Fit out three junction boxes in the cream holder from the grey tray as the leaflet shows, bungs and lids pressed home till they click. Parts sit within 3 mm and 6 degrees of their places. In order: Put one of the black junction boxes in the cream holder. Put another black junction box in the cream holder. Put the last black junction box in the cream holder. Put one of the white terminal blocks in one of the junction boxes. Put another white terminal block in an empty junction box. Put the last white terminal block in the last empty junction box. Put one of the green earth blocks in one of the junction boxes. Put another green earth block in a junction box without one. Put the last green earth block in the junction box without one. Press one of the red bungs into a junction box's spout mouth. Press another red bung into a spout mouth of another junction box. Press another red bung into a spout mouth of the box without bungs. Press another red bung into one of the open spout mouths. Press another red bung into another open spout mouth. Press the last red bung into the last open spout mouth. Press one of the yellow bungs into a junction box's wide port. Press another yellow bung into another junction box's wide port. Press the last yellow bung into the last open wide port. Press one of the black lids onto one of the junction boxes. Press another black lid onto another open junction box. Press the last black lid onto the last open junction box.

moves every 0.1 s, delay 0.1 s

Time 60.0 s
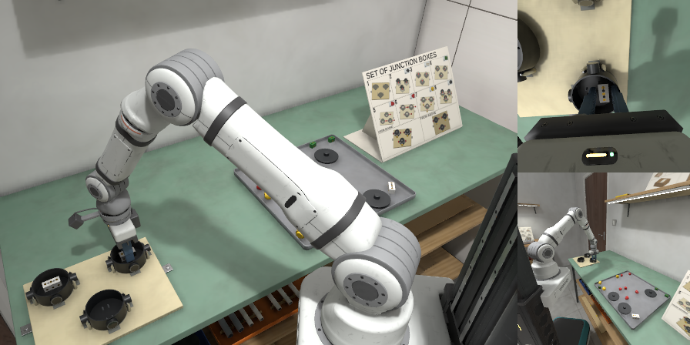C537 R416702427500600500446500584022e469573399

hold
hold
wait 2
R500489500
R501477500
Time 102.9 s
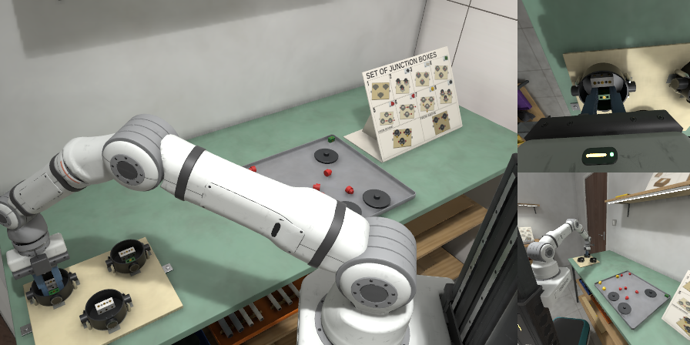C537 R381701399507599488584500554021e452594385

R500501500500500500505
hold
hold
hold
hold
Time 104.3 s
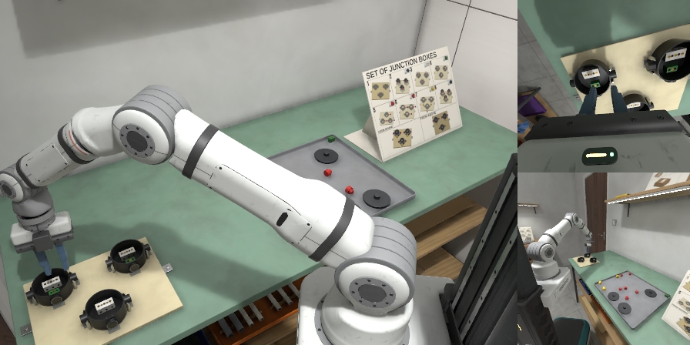C537 R388686406505599486594500534026e460579389

R532496527498521499474
R532498527499521499500
R531499527499520500500
R532499528499520500500
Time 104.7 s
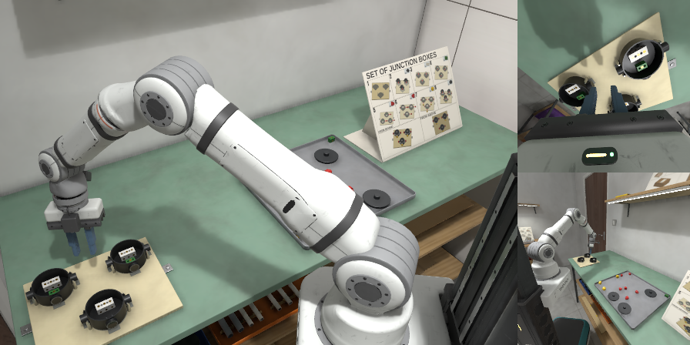C537 R401685417500599483600500505016e468572395

R532500528499520500500
R531500528499520500500
R531500527498520500500
R531499528498520500500
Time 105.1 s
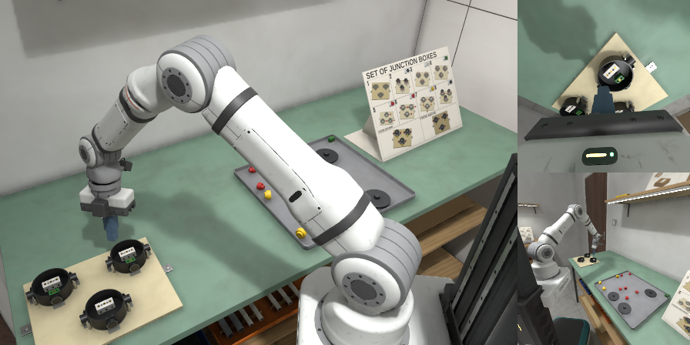C537 R413685428495598481597501476000e476567402

R532500527499520500500
R532500527499520500500
R531499528499520500500
R531499529499520500500
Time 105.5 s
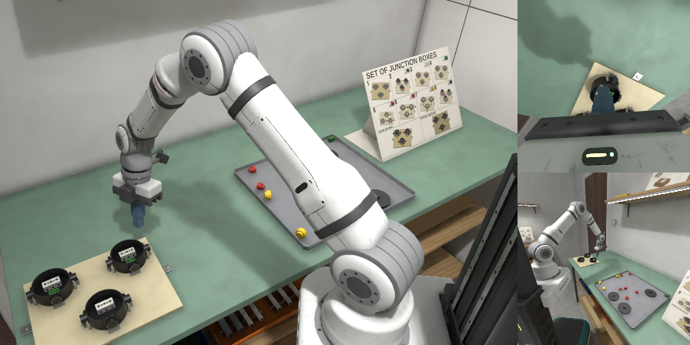C537 R426685440489598482586500450000e484563408

R531500528499520501500
R532500527499520501500
R531500528500520501500
R531500529500520501500
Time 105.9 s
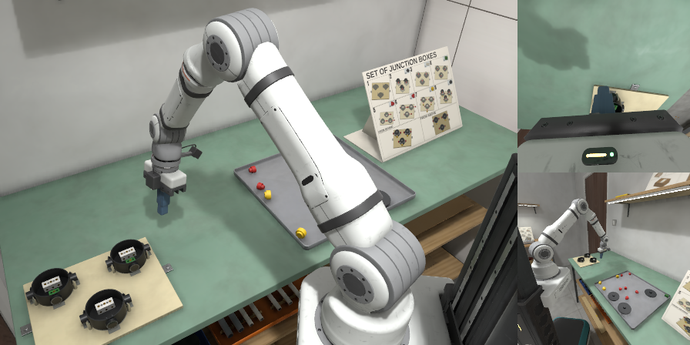C537 R438685451483597484569500427000e492560414

R531500529499520501500
R532500528499520501500
R532499528499521500500
R532499528500521501500
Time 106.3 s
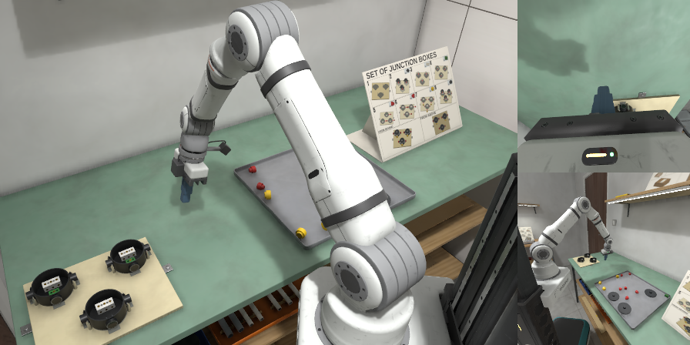C537 R451685463478597489545500411000e501559419

R532500529500520501500
R532500529500520501500
R531500529500520501500
R531500529500520501500
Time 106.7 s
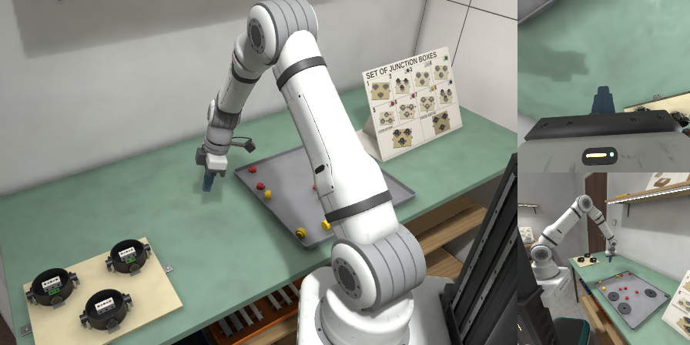C537 R462685473474596494521500402000e507559422

R532500529500520501500
R532499530500520501500
R532499529500521501500
R532500529500521501500
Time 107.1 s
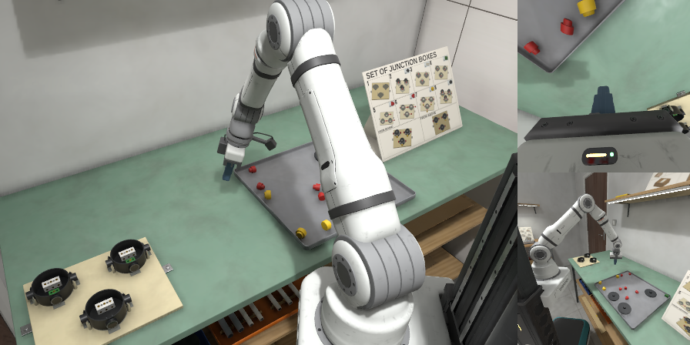C537 R477685487472596503489500401000e516559428

R533500529501520501500
R533500529501520501500
R533500529501520501500
R532500529501520501500
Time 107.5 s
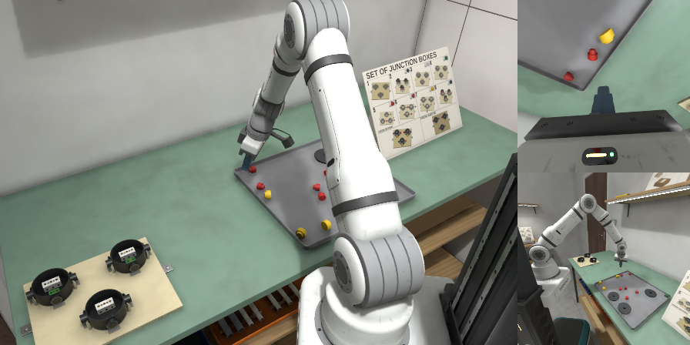C537 R490685499472595511462500408000e523561431

R533500529501520501500
R533499529501521501500
R533499529501521501500
R533500529501520501500
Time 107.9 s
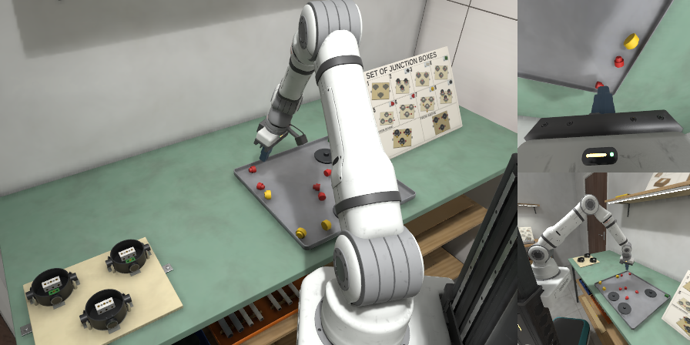C537 R503685511475595520437500423000e530563435

R533500529501520501500
R533500529501520501500
R534500529501520500500
R534499529501521500500
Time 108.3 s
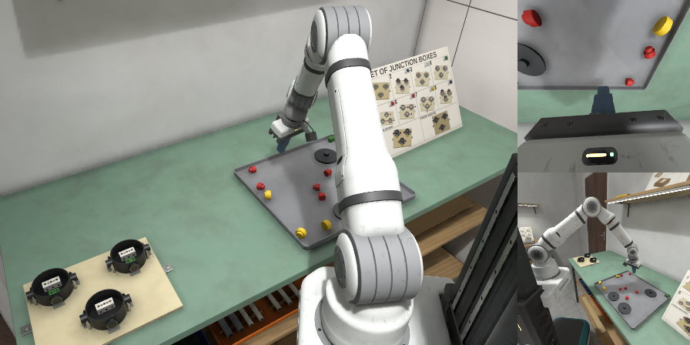C537 R516685523481594527418500443000e535567439

R534499529501521500500
R534499528502520500500
R534500528502520500500
R534500528502521500500
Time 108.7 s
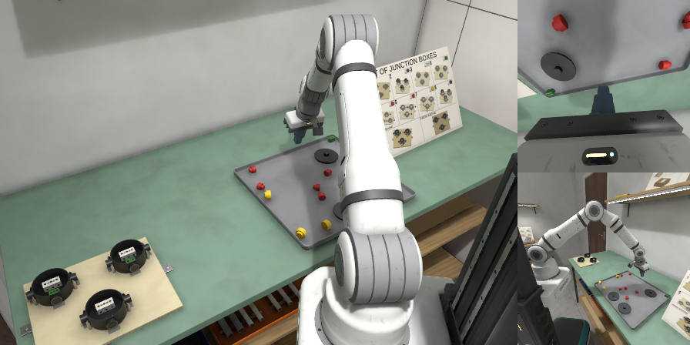C537 R530684535489594533405500469000e540572442

R534501529502521500500
R533502529502520500500
R532504529502520500500
R531507529501520500500
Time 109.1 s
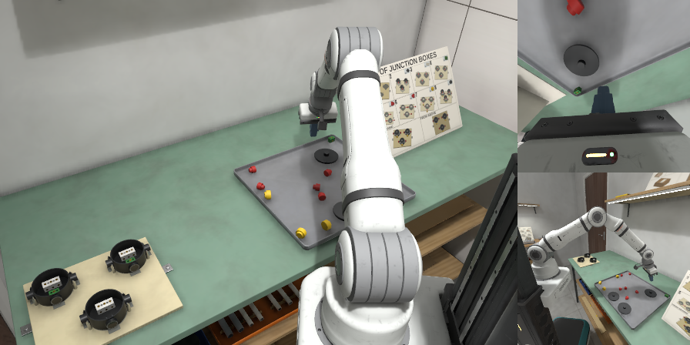C537 R543685547499593537400500497000e544580447

R530510530502521500500
R528513530502520500500
R525514528502519499500
R521515525501517499500
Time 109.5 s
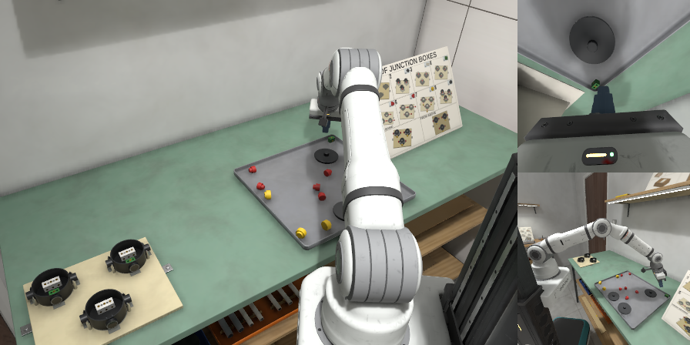C537 R555690559509592537403500525000e547595454

R516515521501515499500
R510510513501509500500
hold
hold
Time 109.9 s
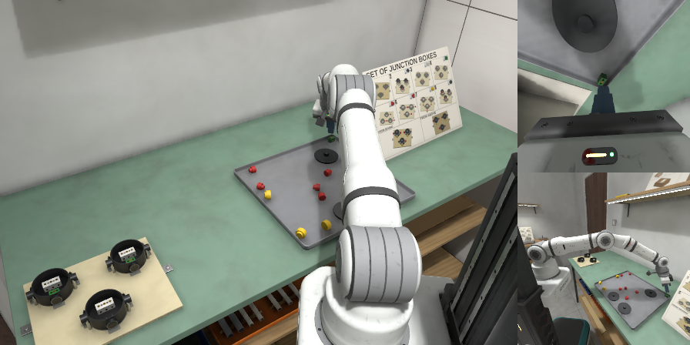C537 R559694565515592536408500538000e548607457

hold
hold
hold
hold
hold
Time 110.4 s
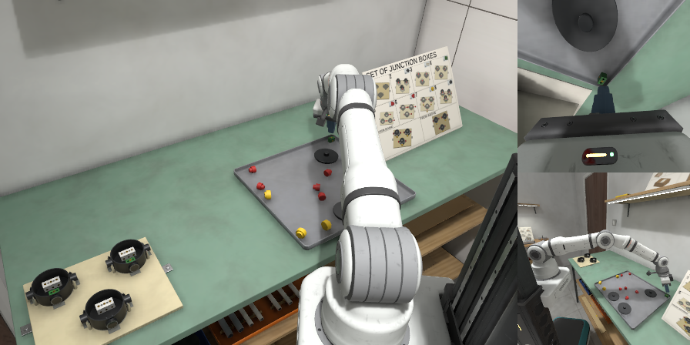C537 R559694565515592536408500538000e548607457

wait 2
R503505504500504500500
R506510507500506500500
R505514507500506500500
R503512504
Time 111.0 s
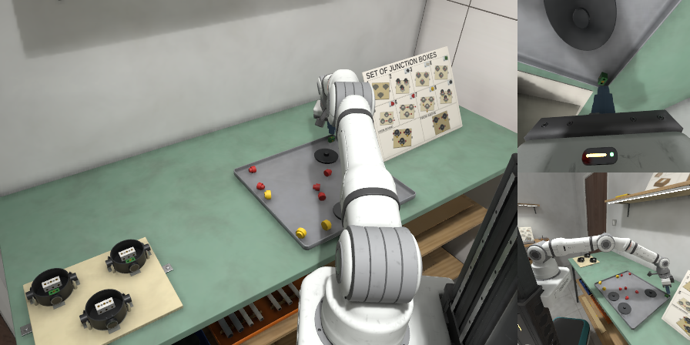C537 R561698567517592535410500544000e548614458

R501507501
R501503501
hold
hold
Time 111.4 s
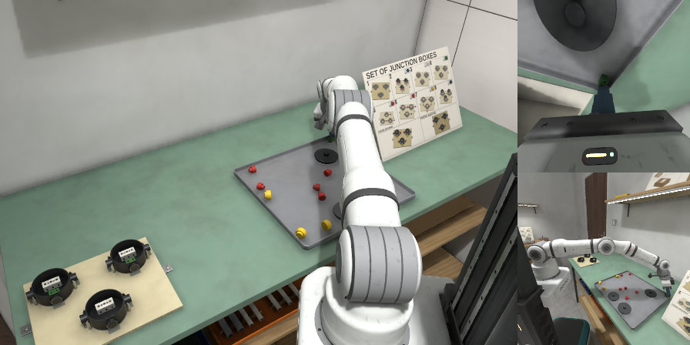C537 R561700567517592535410500544000e548616458

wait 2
R500501500
hold
R500501500
R500501501
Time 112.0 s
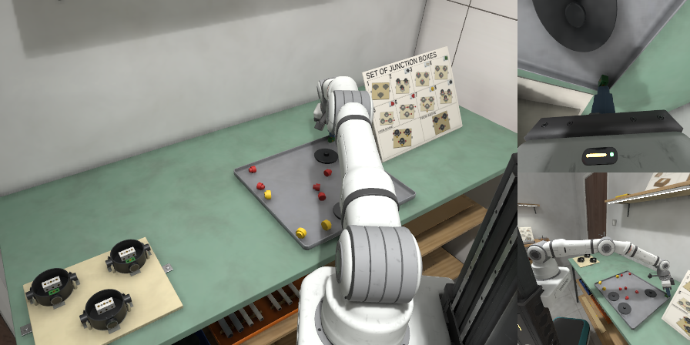C537 R561700567517592535410500544000e548617458

hold
hold
R501501500
R499501499
R497502497
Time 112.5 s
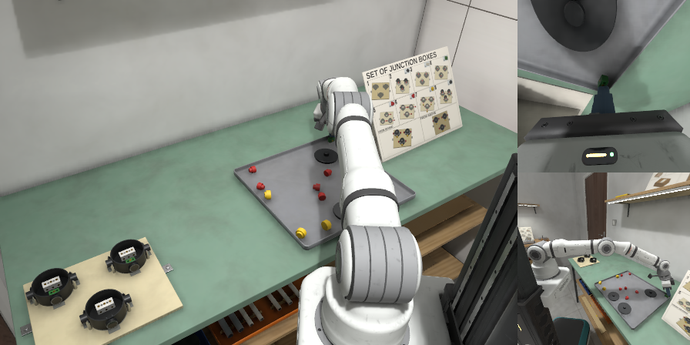C537 R561700567517592535410500544000e548617458

R495503494
R494503493
R494504493
R494505494
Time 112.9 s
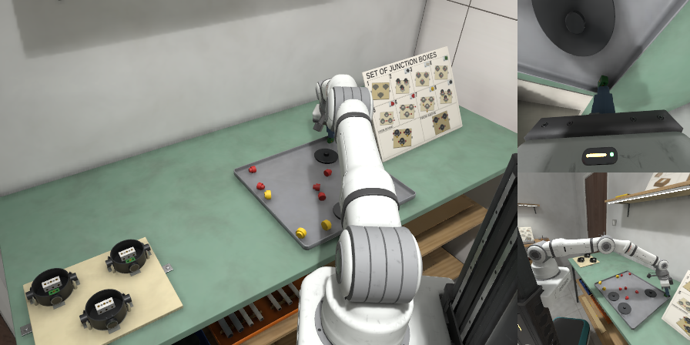C537 R559700565517592536410500544000e547612458

R495506495
R496506496
R498505498
hold
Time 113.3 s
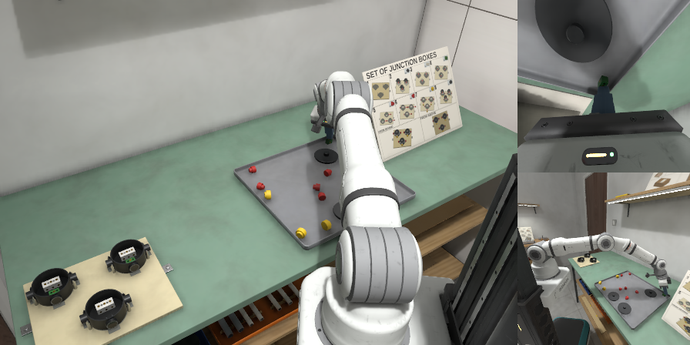C537 R558700564518592536410500545000e546610458

hold
hold
R497504497
R493504495
R490505493
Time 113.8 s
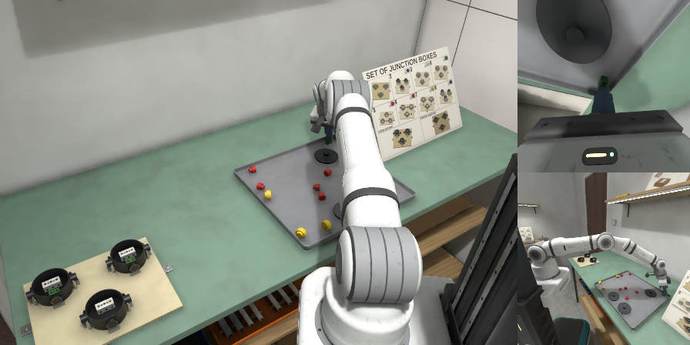C537 R557700563517592536410500544000e546609457

R490506493
R490506493
R490506492
R490507492
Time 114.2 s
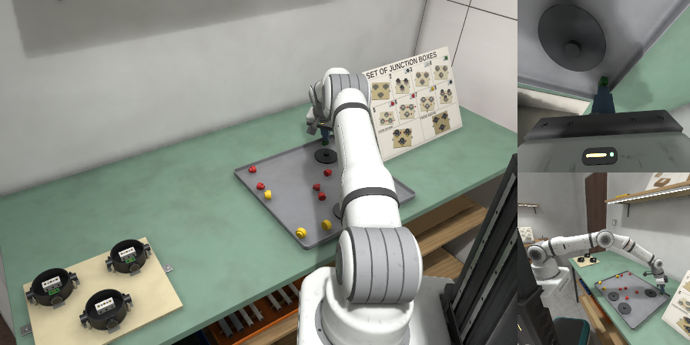C537 R554700561518592536410500545000e544605457

R490507492
R489507492
R489507492
R491507494
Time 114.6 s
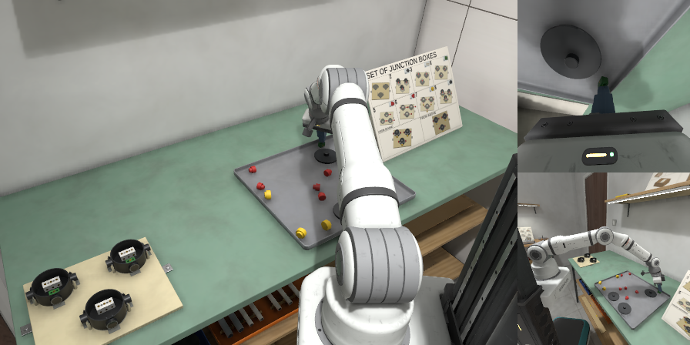C537 R550700558518592536410500544000e542602456

R495507496
hold
hold
R499498500499498500500
R499495499498496501535
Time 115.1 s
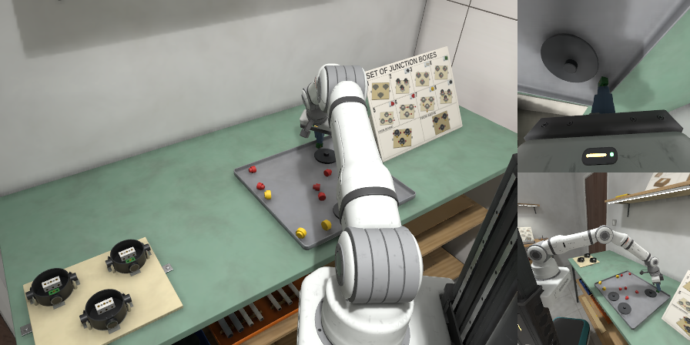C537 R549700557518592536410500544000e541601455

R498494499497490501500
R499496499496485502500
R498498499496482502500
R498498500495481501500
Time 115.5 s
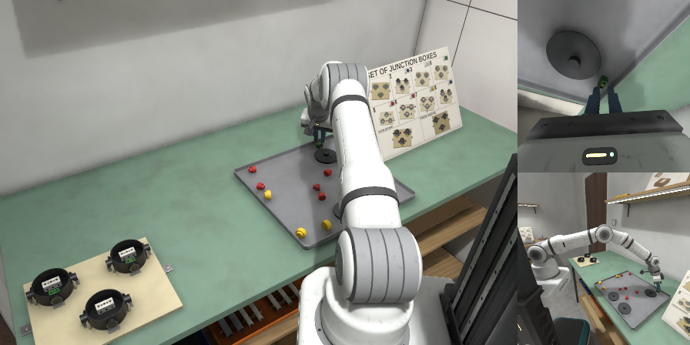C537 R548699557511593534405500530023e544600455

R498497499495481501500
R498498499495481501500
R499499499495481500500
R498499499495481500500
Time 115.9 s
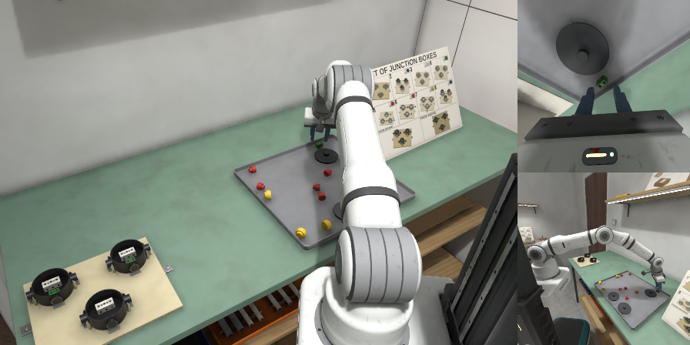C537 R548698556501596529400500503035e546602456

R499498499496481500500
R500498499496481499500
R500498499495481499500
R500499499495481499500
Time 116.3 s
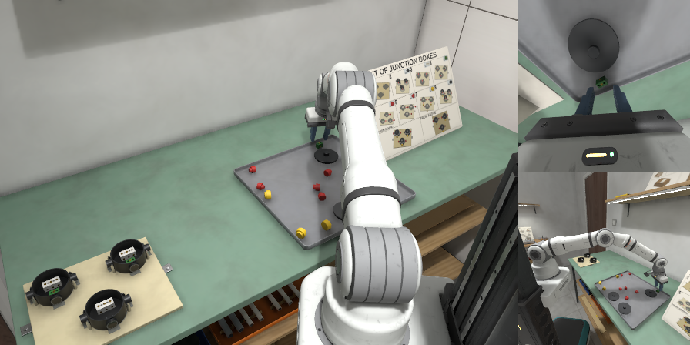C537 R547697556495597523403500477035e548607457

R501499499495481498500
R501498498496481498500
R500498499496481498500
R500498499496483498500
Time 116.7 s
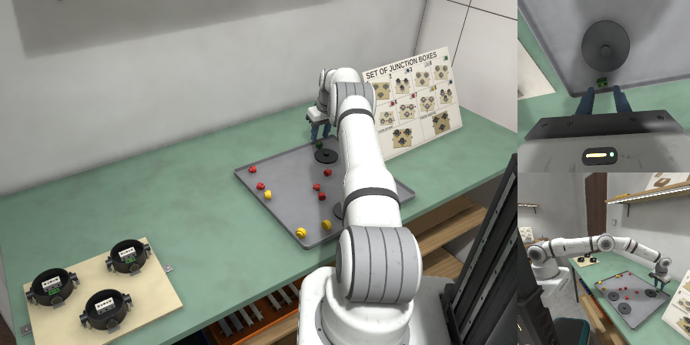C537 R547696556492599515413500451035e548614458

R500500499497489498500
hold
hold
hold
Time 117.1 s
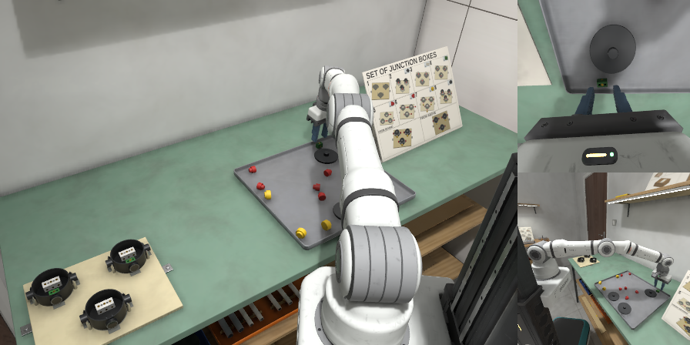C537 R547696555493599510420500440035e548619459

hold
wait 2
R501508502501500501500
R501516503
R501520502
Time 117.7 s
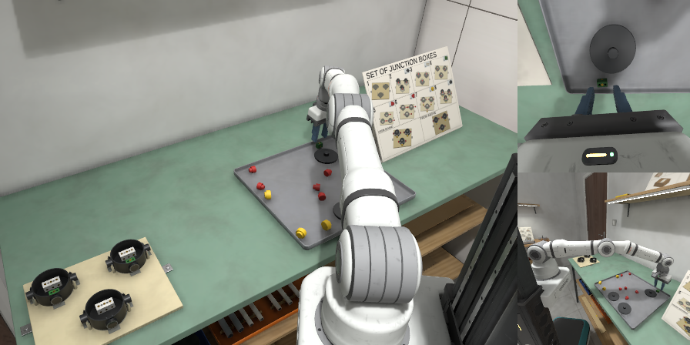C537 R548698556492599511420500440035e549622459

R500515502
R500508500
R500503500
hold
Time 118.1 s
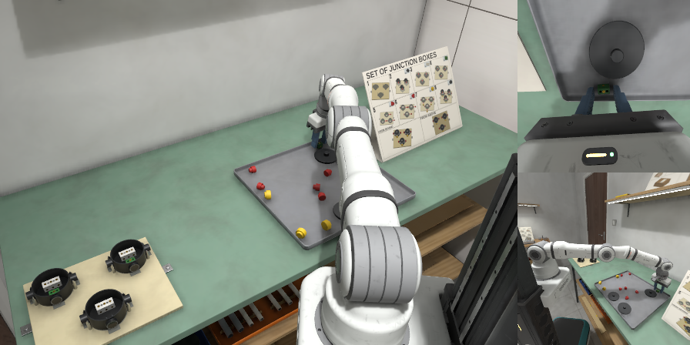C537 R548703556492599511420500440035e549626459

hold
hold
R500500500500499500465
hold
